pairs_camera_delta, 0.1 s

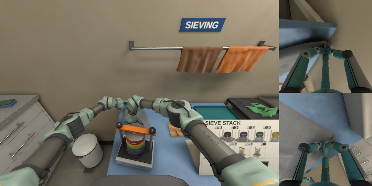R -76 248 745, -20 81 56, -93 2 -37, 0, tips 0 -10 145, 5 3 144, -7 4 143. L -131 98 902, 35 14 93, -76 -53 37, 3, tips 0 10 144, 8 -4 144, -8 -5 144. Base. Head 0 36. Camera 1465, 0 -81 -59

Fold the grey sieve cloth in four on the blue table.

R: position x=-1 y=+0 z=+0 grip=+14 thumb thumb_x=+0 thumb_y=-7 thumb_z=+2 index index_x=+9 index_y=+5 index_z=+3 middle middle_x=-8 middle_y=+4 middle_z=+3 | L: position x=+0 y=+0 z=+0 grip=-3 thumb thumb_x=+0 thumb_y=-3 thumb_z=-1 index index_x=-6 index_y=+3 index_z=-3 middle middle_x=+6 middle_y=+3 middle_z=-3 | base forward=+0 left=+0 turn_left=+0.0 | head pan=+0.0 tilt=-0.1
